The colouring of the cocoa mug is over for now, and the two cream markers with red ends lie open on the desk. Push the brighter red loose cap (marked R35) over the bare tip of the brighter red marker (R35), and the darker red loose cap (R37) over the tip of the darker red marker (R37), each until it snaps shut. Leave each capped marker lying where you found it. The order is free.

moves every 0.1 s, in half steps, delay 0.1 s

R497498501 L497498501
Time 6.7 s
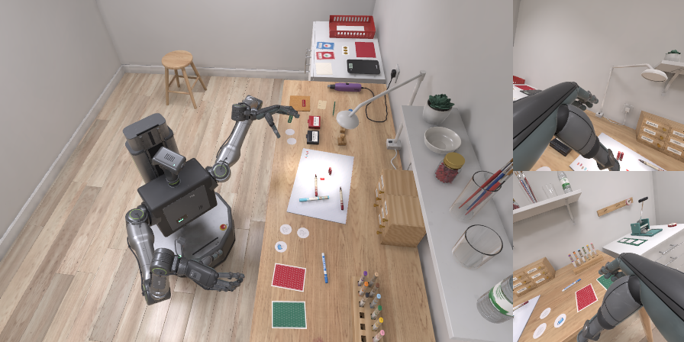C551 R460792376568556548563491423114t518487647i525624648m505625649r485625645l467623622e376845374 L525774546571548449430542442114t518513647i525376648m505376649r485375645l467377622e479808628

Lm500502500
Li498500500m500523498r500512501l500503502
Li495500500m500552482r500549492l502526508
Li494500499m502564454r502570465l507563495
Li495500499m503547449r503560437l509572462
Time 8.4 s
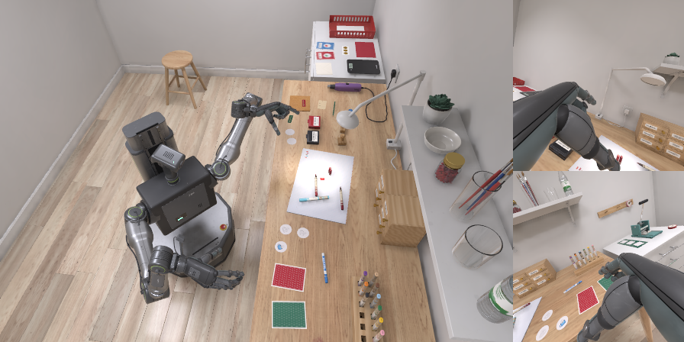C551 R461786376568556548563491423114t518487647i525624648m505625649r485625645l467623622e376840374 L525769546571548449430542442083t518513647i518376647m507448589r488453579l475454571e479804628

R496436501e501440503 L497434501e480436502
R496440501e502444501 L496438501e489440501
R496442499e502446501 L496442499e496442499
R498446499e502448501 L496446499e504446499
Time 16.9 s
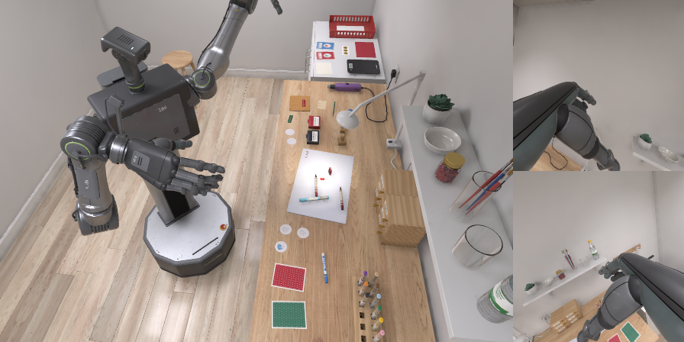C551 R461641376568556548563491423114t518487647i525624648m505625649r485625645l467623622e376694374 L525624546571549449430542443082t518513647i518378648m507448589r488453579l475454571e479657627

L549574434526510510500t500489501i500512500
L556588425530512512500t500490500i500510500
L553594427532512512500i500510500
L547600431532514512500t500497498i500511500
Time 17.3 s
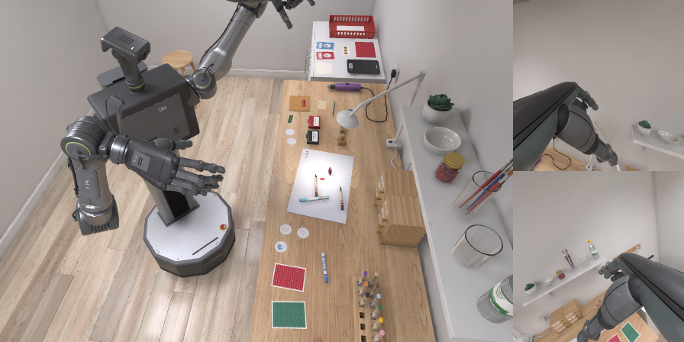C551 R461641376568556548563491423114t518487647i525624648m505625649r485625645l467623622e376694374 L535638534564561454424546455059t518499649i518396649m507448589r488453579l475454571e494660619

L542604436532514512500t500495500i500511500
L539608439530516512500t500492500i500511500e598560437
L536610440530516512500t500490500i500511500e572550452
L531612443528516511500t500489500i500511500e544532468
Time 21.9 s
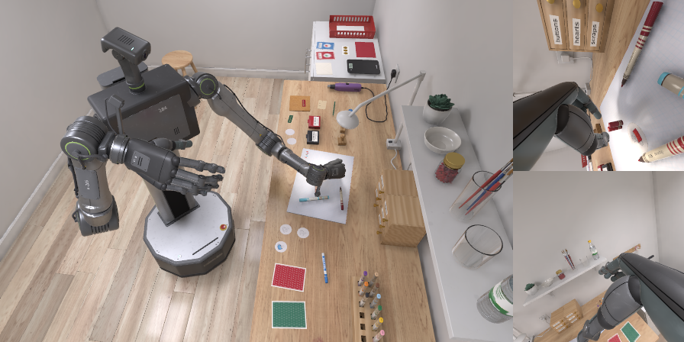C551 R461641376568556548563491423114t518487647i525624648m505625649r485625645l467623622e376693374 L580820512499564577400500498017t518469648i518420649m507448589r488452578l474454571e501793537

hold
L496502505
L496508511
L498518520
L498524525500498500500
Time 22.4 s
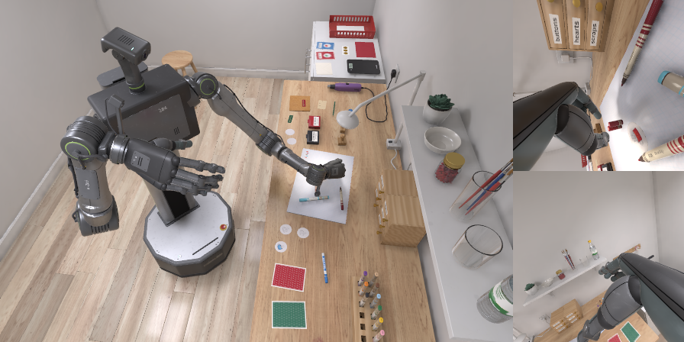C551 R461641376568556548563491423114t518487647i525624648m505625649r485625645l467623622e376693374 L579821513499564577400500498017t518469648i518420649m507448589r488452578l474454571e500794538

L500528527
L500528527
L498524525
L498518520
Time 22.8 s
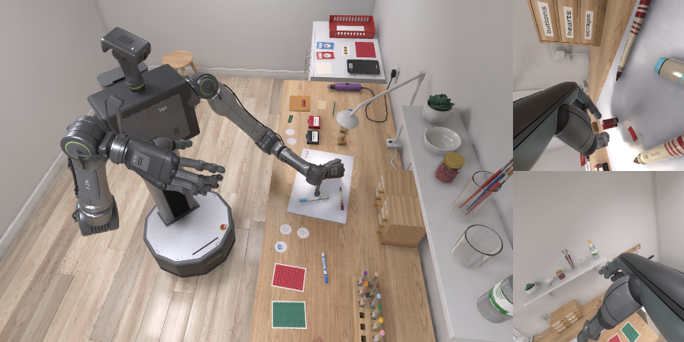C551 R461641376568556548563491423114t518487647i525624648m505625649r485625645l467623622e376693374 L580826517498564577400500497017t518469648i518420649m507448589r488452578l474454571e500795541

hold
hold
L497498501
hold
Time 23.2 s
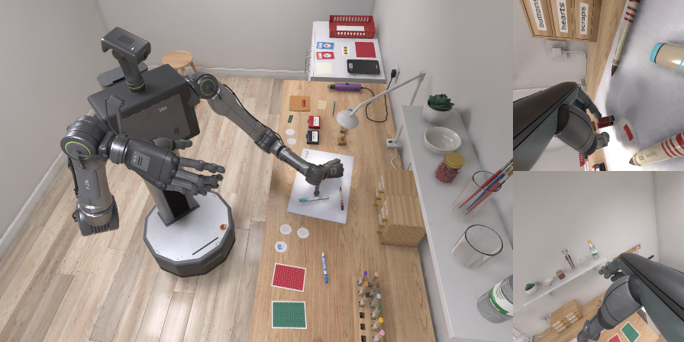C551 R461641376568556548563491423114t518487647i525624648m505625649r485625645l467623622e376693374 L580828519498564577400500497017t518469648i518420649m507448589r488452578l474454571e499796543

hold
Lt500499500i500501500
Lt500495500i500505500
hold
Li500505500
Lt500497500i500505500
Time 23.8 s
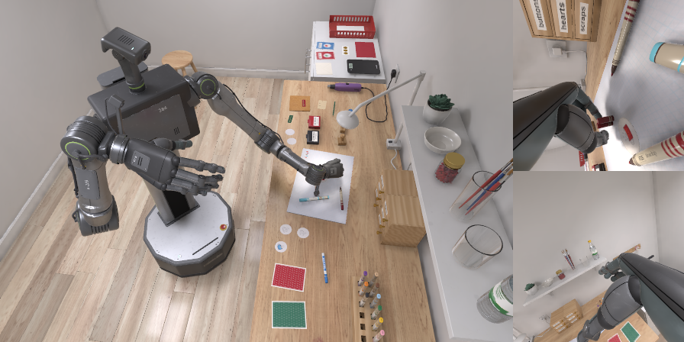C551 R461641376568556548563491423114t518487647i525624648m505625649r485625645l467623622e376693374 L580828519498564577400500497011t518465648i519424649m507448589r488452578l474454571e499796543

Lt500497500i500505500
Li500505500
Lt499497500i500505500
Lt500497500i501505500
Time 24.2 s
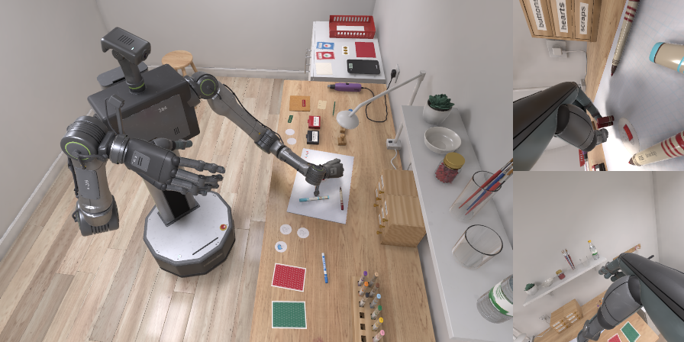C551 R461641376568556548563491423114t518487647i525624648m505625649r485625645l467623622e376693374 L580829519498564577400500497005t518462648i519430649m507448589r488452578l474454571e499796543

Lt500496500i501506500
Lt500499500
Lt500497499i500504498m500500499
Lt501493498i501508497m500500496r500500497l501499498
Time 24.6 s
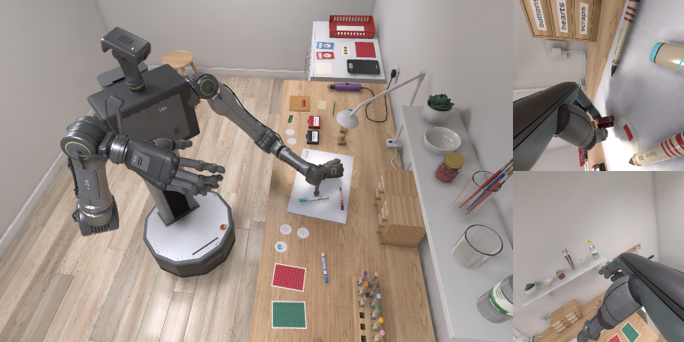C551 R461641376568556548563491423114t518487647i525624648m505625649r485625645l467623622e376693374 L580828519498564577400500497002t518461648i519433650m507448589r488452578l474454571e499796543

Lt501489497i501510496l501499497
Lm500500496r500500496
L497490503t501489497i502510497m500500496r500500497l501499497
L496482505498500499500m500500496r500500497l501499497
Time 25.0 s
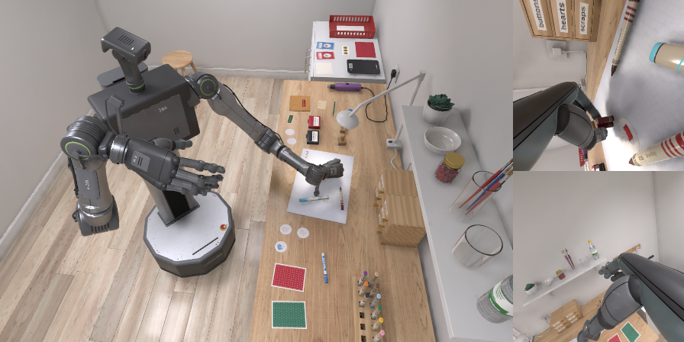C551 R461641376568556548563491423114t518487647i525624648m505625649r485625645l467623622e376693374 L580828519498564577400500497001t518459648i519434649m507448584r488452575l475453568e499796543

L495466509494500500500m500500496r500500497
L493454510487502500500m500500496r500499497l500500497
L489450513480502502500
L487456515475502500500i501511496m500500497r500499497l500500497
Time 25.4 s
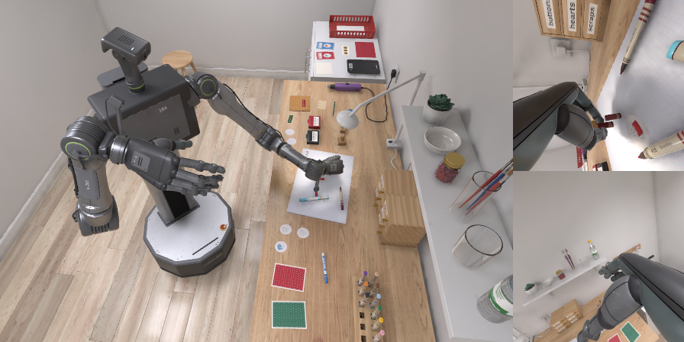C551 R461641376568556548563491423114t518487647i525624648m505625649r485625645l467623622e376693374 L579822520499569572400500499000t518459648i520434650m507447579r488451571l475452564e501794549

L484466516470502501500m500500497r500499497l500499497
L481476515466502502500
L478486516460502502500m500499498r499499498
L474494517455502502500
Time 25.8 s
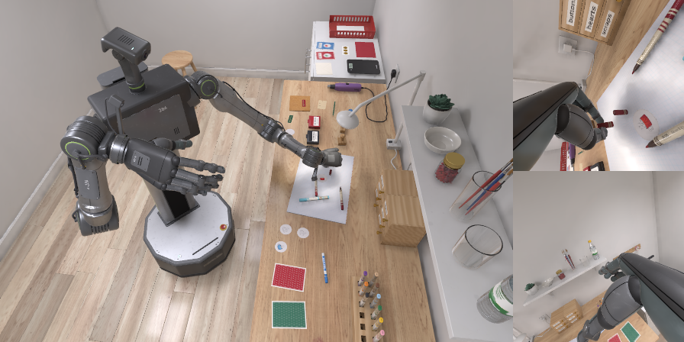C551 R461641376568556548563491423114t518487647i525624648m505625649r485625645l467623622e376693374 L577819522500580560400500500000t518459648i519434649m507447576r489450568l474451561e503792558

L473500519453502502500
L471502518453502504500m500500499r500499499l500499500
L473504519453502504500
L473506519453504504500
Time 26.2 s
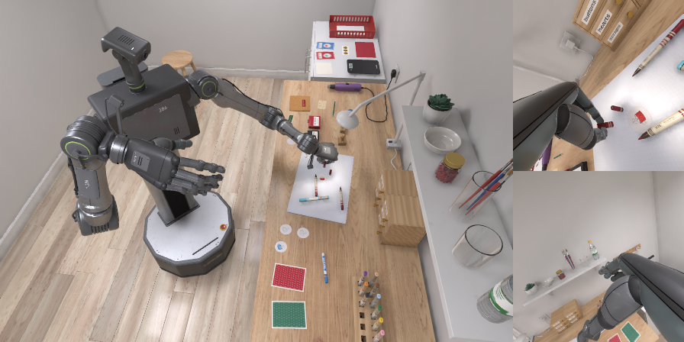C551 R461641376568556548563491423114t518487647i525624648m505625649r485625645l467623622e376693374 L572820524500594534400499503001t518459648i519434649m507446575r488449567l474450561e505785581

L472506521453504502500
L470506520453504502500
L470506520451502503500
L471508518451502503500
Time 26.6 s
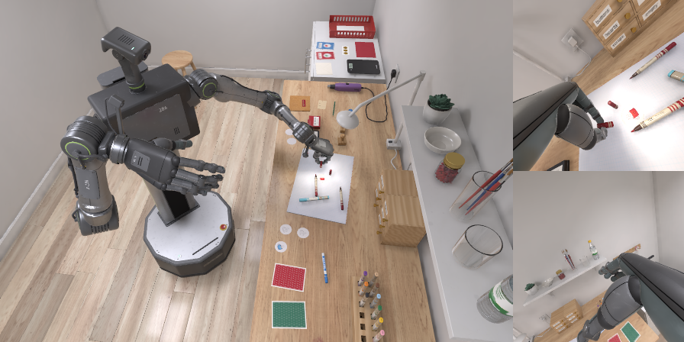C551 R461641376568556548563491423114t518487647i525624648m505625649r485625645l467623622e376693374 L568822526499600508400499505001t518459648i519434649m507446575r488449567l474450561e503774601

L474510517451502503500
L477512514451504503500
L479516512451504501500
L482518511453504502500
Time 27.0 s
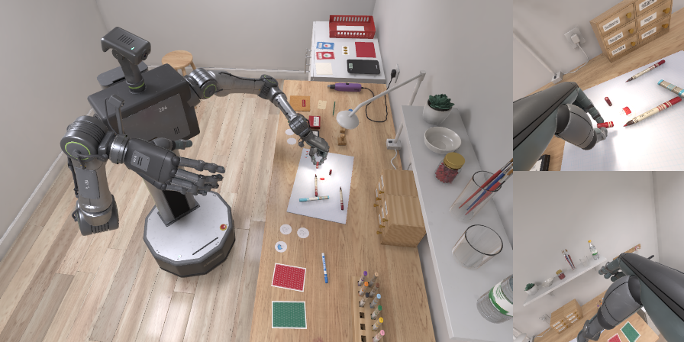C551 R461641376568556548563491423114t518487647i525624648m505625649r485625645l467623622e376694374 L564824527498599483400499508001t518459648i519434649m507446575r488449567l474450561e500766614

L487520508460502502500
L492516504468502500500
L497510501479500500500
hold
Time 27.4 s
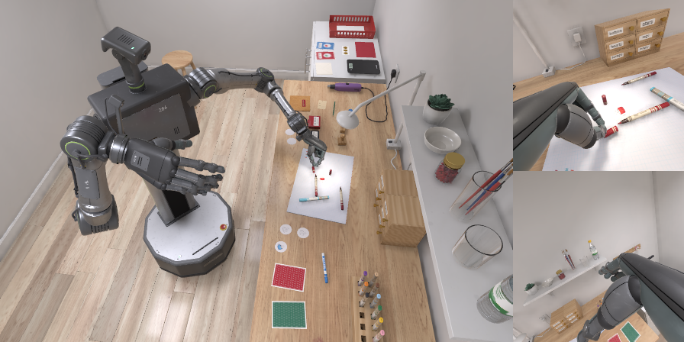C551 R461641376568556548563491423114t518487647i525624648m505625649r485625645l467623622e376694374 L563827527496592461400500510000t518454646i520440648m508446574r488449567l474450561e494761624

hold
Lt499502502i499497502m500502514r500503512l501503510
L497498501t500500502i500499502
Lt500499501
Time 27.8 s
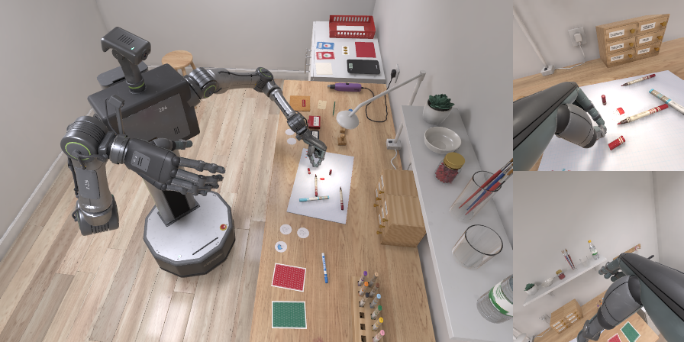C551 R461641376568556548563491423114t518487647i525624648m505625649r485625645l467623622e376694374 L563827527496591459400500509000t518455648i520437650m508449585r488452576l475453568e494761624

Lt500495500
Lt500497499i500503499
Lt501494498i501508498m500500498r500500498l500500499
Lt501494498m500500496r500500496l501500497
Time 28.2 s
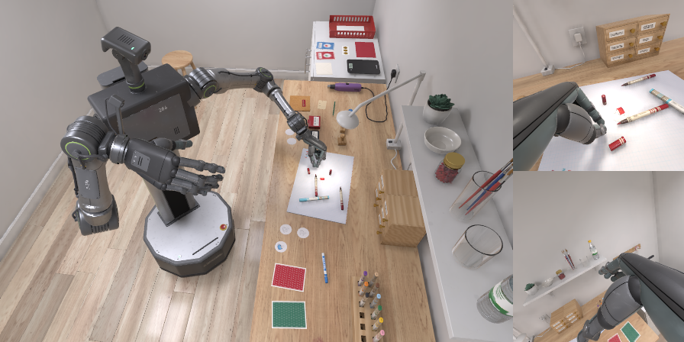C551 R461641376568556548563491423114t518487647i525624648m505625649r485625645l467623622e376694374 L563827527496591460400500509000t518453648i520439650m507448588r488452579l475453571e493761624

Lt500496499i501505499r500500497l501500498
L487498500494496500500t500499499i500499500m500500499r500500499
L475500498485492500500t500506500i498488502m500500502r500500502l500500501
L461504498477486501500t500511500i497482502m500500504l500500502
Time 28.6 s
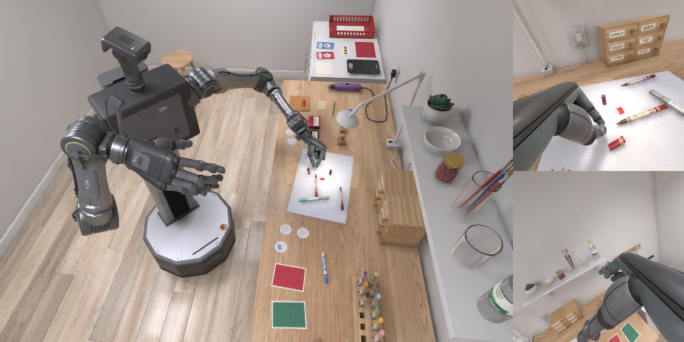C551 R461641376568556548563491423114t518487647i525624648m505625649r485625645l467623622e376694374 L561828527497590457400500507000t518454648i520437650m508448585r488452576l475453569e492762625

L451504495470482501500i498487500r500500502
L455508496470482501500
L463508497475486500500i500499498r500500501l500500501
L475514498485490500500t500501500
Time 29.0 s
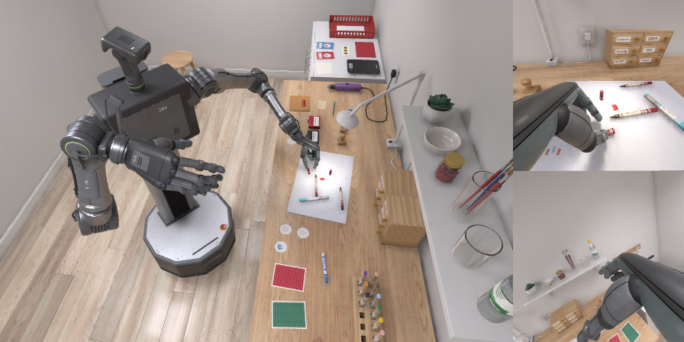C551 R461641376568556548563491423114t518487647i525624648m505625649r485625645l467623622e376694374 L554829526502582442400500497010t518464648i518425649m508448589r488452578l475453570e484766628

L486516498
L492516499
L496514501
L496508501
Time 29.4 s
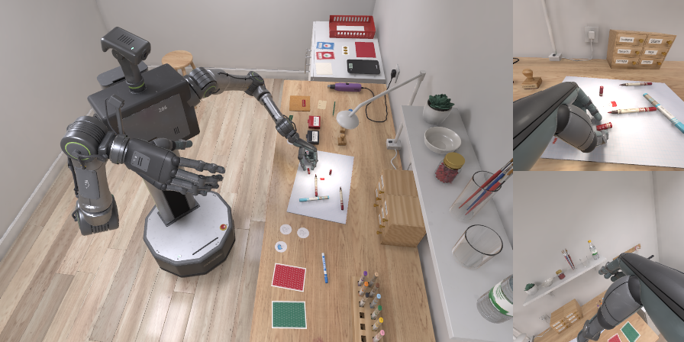C551 R461641376568556548563491423114t518487647i525624648m505625649r485625645l467623622e376694374 L553832525503580440400500495010t518464648i518425649m508448589r488452579l475453571e481770628

L497504501
L497504501
hold
L498502499500500500500t498502500
hold
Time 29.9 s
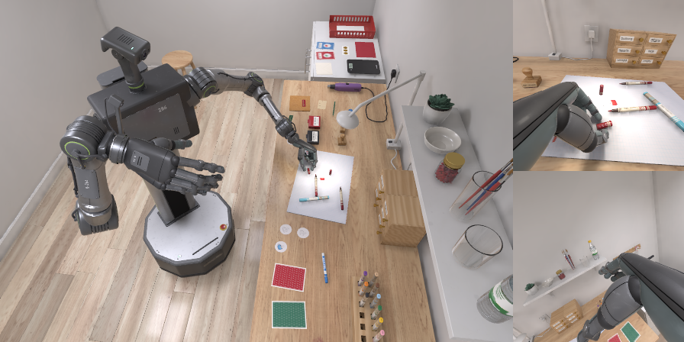C551 R461641376568556548563491423114t518487647i525624648m505625649r485625645l467623622e376694374 L553832525503580440400500495009t519464648i518425649m508448589r488452579l475453571e480771628

Li500499501
Lt498502501
L500504500t499499501i500501501
Lt499497500i500504500
L500506500t499496500i500506500
Lt499495500i501507500
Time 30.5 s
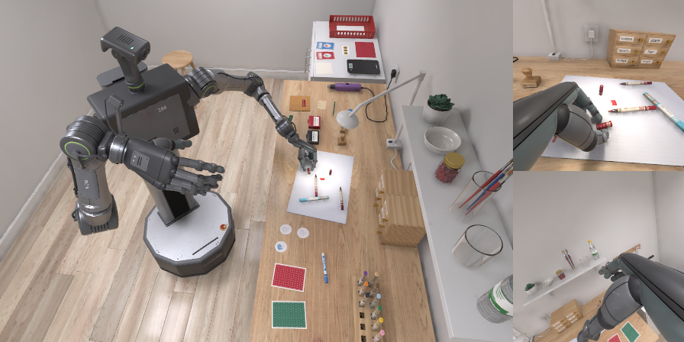C551 R460641376568556548563491423114t518487647i525624648m505625649r485625645l467623622e376694374 L553832525503580440400500495007t519463648i519427650m508448589r488452579l475453571e480771628

Lt499495500i501506500
L497508501t499495500i501507500
Lt498495500i500508500
Lt498495500i500507499
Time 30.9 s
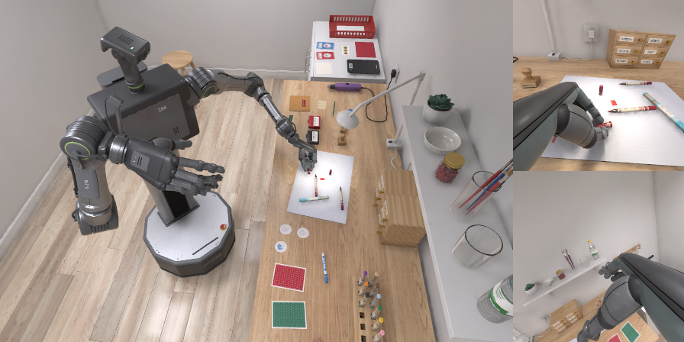C551 R460641376568556548563491423114t518487647i525624648m505625649r485625645l467623622e376694374 L553832525503580440400500495000t520458649i520433651m508448589r488452579l475453571e480771628

Lt498497499
Lt498494498i501509497m500500498r500500498l500500499
Lt498489496i502511496m500500496r500500496l501500497
L497506501t498488496i502511496
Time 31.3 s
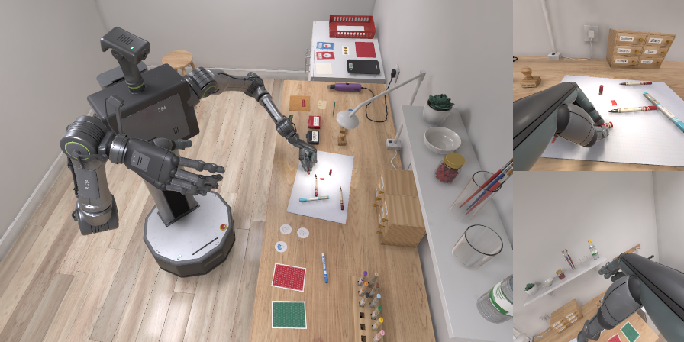C551 R461641376568556548563491423114t518487647i525624648m505625649r485625645l467623622e376694374 L553832525503580440400500495000t521459649i519437650m508448587r488452577l475453570e480771628

Lt498490497i501508497
Lt499496499i500503499m500500501r500500501l500500501
L497504501t500500501i500499500m500500502r500500502
L497502501t500501500i500498500r500500502l499500502
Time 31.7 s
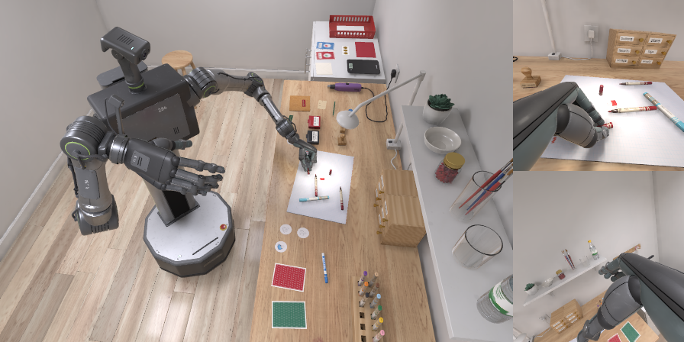C551 R461641376568556548563491423114t518487647i525624648m505625649r485625645l467623622e376694374 L553832525503580440400500495000t521460649i519437650m508448586r488452576l475453569e480771628

L496500501
L496498501t499501500i499497501
L496496501t499502500i499495501
L497490497511502499500t498505499i498490500m500500501l501500500
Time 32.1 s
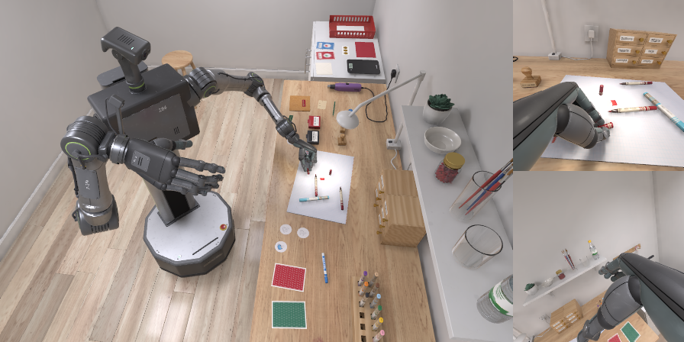C551 R461641376568556548563491423114t518487647i525624648m505625649r485625645l467623622e376694374 L553832525503580440400500495002t521462649i519436650m508448587r488452577l474453570e480771628

L498484493523502501500t497509499i498483499r500500501l501500501
L499478489534504500500t497509499i498479496m500500501
L498474487540504500500t498509500i499487499m500500501
L495478488537506502500t499509500i500493500
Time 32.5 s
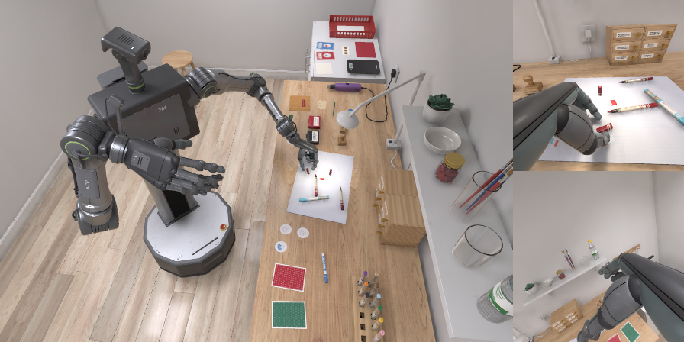C551 R461641376568556548563491423114t518487647i525624648m505625649r485625645l467623622e376694374 L553830524502589454400501497021t518471648i518416648m508448588r488452578l475453571e485770624

L495482490529504501500t499510500i500495501
L496488494t500508500i500495501
L497492497508502501500t500504500i500496500
Lt500501500
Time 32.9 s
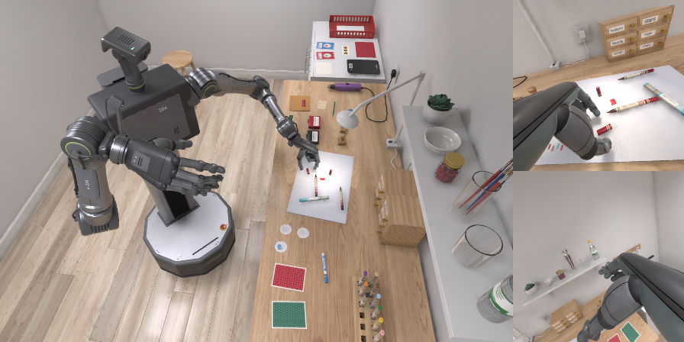C551 R461641376568556548563491423114t518487647i525624648m505625649r485625645l467623622e376693374 L553828524501594465400501498033t518481648i518411649m508448588r488452578l475453571e488772621

Lt500499500
Lt500498500
Lt500497500
Lt500499500i500499501
Lt500506501i500491502
Lt500519502i500480502
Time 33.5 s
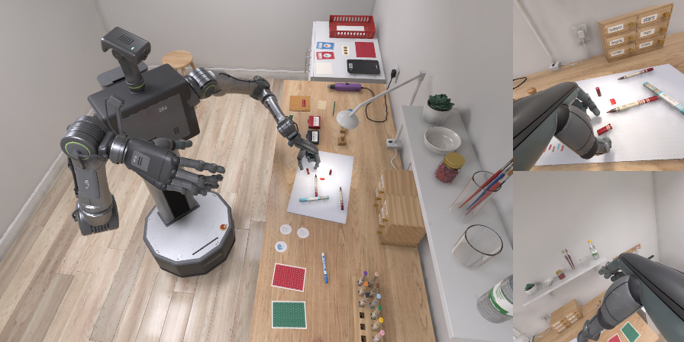C551 R461641376568556548563491423114t518487647i525624648m505625649r485625645l467623622e376694374 L553828524500594466400500499034t518480648i518407650m508448588r488452578l475453571e489772620

Lt500528500i500475500
Lt500526498i500476497
Lt500516497
hold
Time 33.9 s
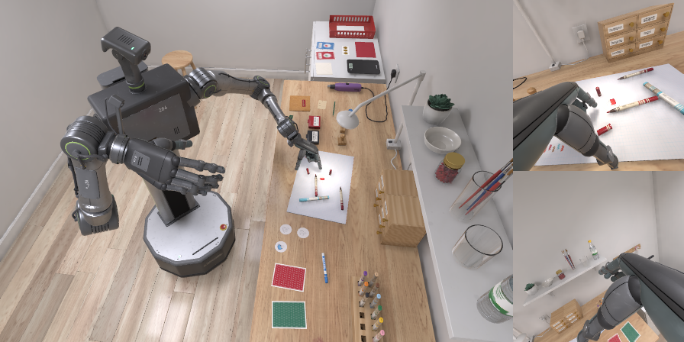C551 R461641376568556548563491423114t518487647i525624648m505625649r485625645l467623622e376694374 L553828524500594466400500499079t518511648i518379649m508448588r488452578l475453571e489772620

hold
hold
Lt500496501i500503501
Lt500492501i500507501
Lt500489501i500510501
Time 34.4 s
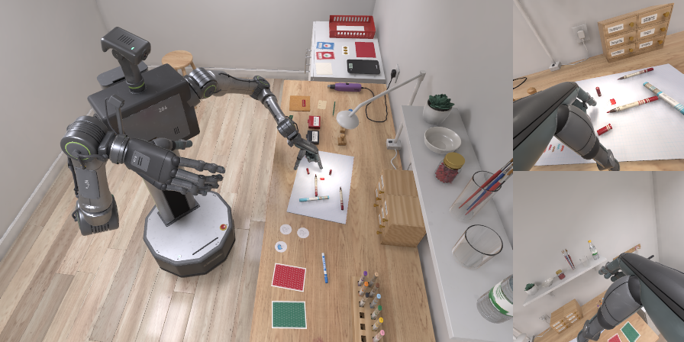C551 R461641376568556548563491423114t518487647i525624648m505625649r485625645l467623622e376694374 L553828524500594466400500499080t518512647i518379649m508448588r488452578l475453571e489772620

Lt500489500i500510500
Lt500490500i500509499
Lt500490499i500509499
Lt500491499i500509496
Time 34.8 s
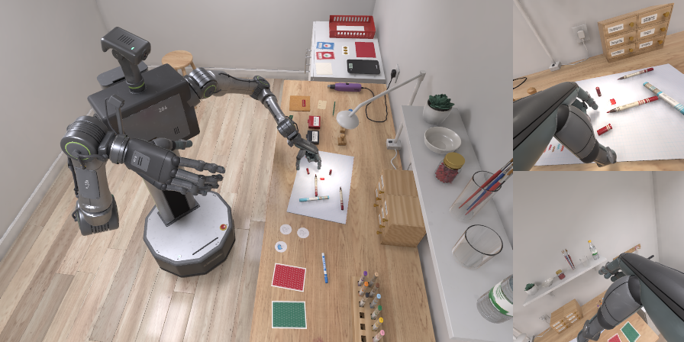C551 R461641376568556548563491423114t518487647i525624648m505625649r485625645l467623622e376694374 L553828524500594466400500499057t518497648i518394649m508448588r488452578l475453571e489772620

Lt500490493i500510491
Lt500489486i500510486
Lt501490483i502509484
Li502509489
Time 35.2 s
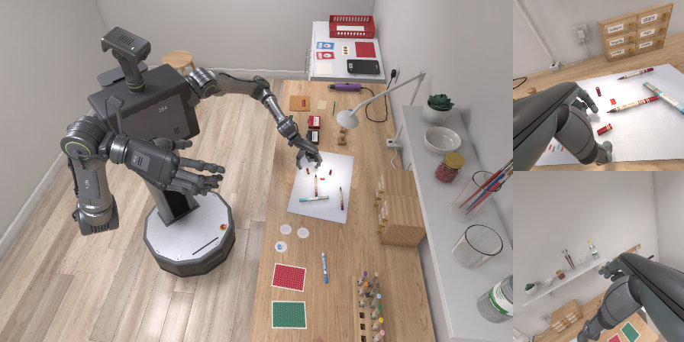C551 R461641376568556548563491423114t518487647i525624648m505625649r485625645l467623622e376694374 L553828524500594466400500499039t518484642i518407640m508448588r488452578l475453571e489772620

Lt501494493i502509495
Lt501492497i501510499
Lt501490498i500505500
Lt501492499i500504500
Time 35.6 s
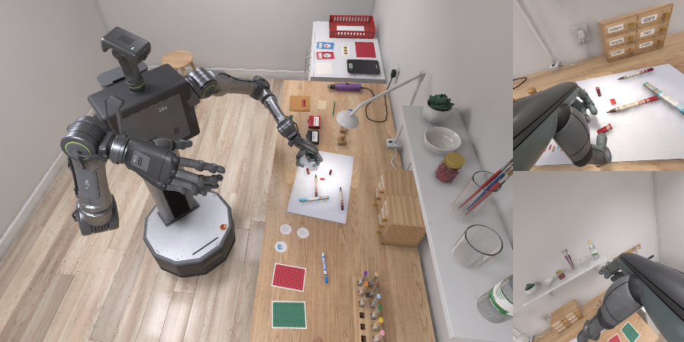C551 R461641376568556548563491423114t518487647i525624648m505625649r485625645l467623622e376694374 L553828524500594466400500499021t520473628i520420630m508448588r488452578l475453571e489772620

Lt500498500
Lt500504500i501504499m500500499r500500499l500500499
Lt500504500i500501500m499500500r500500501l500501500
Lt500498500m500500501l500501500
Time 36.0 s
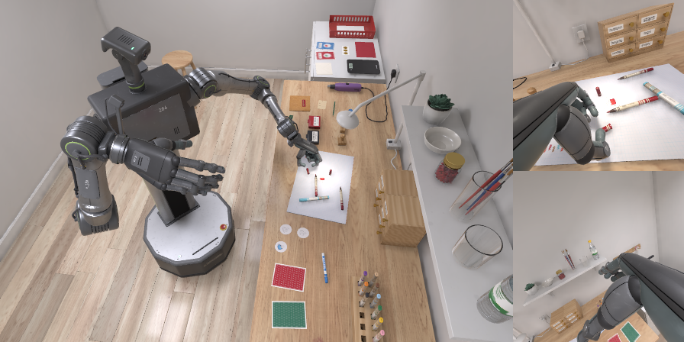C551 R461641376568556548563491423114t518487647i525624648m505625649r485625645l467623622e376694374 L553828524500594466400500499016t520469628i521422629m508448588r488452578l475453571e489772620

Lt500499500m500500501r500500501l501500500
Lt500497499i500503499m500500498r500499498l500499499
Lt500498500i500499500m500499500r500499500l500499500
L497498501500498500500t500499500i500501500
L497500501500496500500t501498500i500498500m500500501r500500501
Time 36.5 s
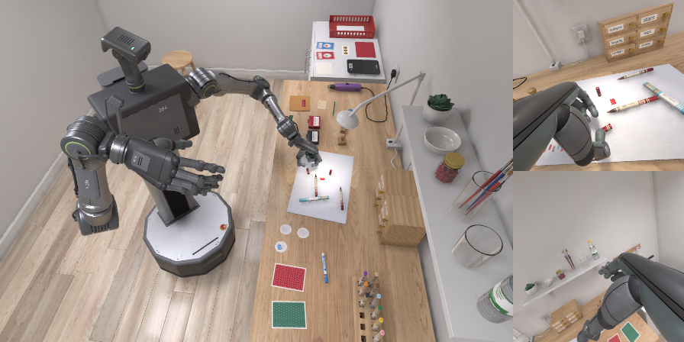C551 R461641376568556548563491423114t518487647i525624648m505625649r485625645l467623622e376694374 L553828524500594466400500499014t520468627i521424629m507448587r488452578l475453570e489772620

L496500501
L496502501500494500500t500499500
L496502501500494500500
L496502501500494500500
